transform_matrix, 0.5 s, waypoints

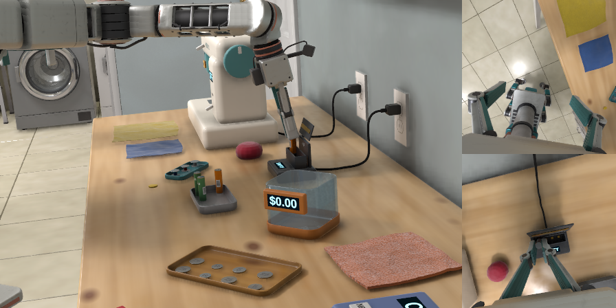R 536 -737 97, 12 -17 -98, -81 -58 0, 13. L 494 -26 254, 0 0 -100, 0 -100 0, 144. Camera -1028 -1422 511, 85 46 -26, 45 -89 -8
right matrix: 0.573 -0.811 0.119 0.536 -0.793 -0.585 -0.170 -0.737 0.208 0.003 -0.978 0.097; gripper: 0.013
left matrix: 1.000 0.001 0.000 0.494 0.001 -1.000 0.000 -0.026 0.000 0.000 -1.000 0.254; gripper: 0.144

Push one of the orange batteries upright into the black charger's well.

right matrix: 0.572 -0.812 0.120 0.536 -0.793 -0.584 -0.171 -0.737 0.209 0.002 -0.978 0.081; gripper: 0.006
